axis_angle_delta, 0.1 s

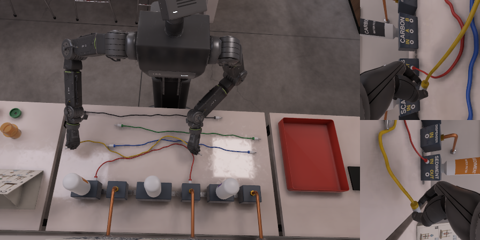R 331 -505 64, 31 -54 -79, 87 50 0, 5, tips 12 26 104, 13 50 105, 6 38 53, -8 36 47, -18 35 42. L 331 154 64, 35 51 -78, -83 56 1, 3, tips 12 -29 105, 13 -53 106, 6 -37 53, -8 -34 48, -18 -34 44. Base. Camera 723 -6 1381, -40 4 -92, -3 100 6

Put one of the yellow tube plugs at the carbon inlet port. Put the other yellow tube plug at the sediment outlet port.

right position: 1.6 1.9 0.4; rotation: 0.04 -0.03 1.00 11.5; gripper: 0.0; thumb: 0.1 0.8 -0.2; index: 0.1 -0.8 -0.3; middle: 0.0 0.0 0.0; ring: 0.0 0.0 0.0; little: 0.0 0.0 0.0
left position: 1.5 -3.4 0.3; rotation: -0.03 0.04 -1.00 10.5; gripper: 0.0; thumb: 0.1 -1.4 -0.5; index: 0.2 1.1 -0.3; middle: 0.0 0.0 0.0; ring: 0.0 0.0 0.0; little: 0.0 0.0 0.0
base: 0.0 0.0 0.0
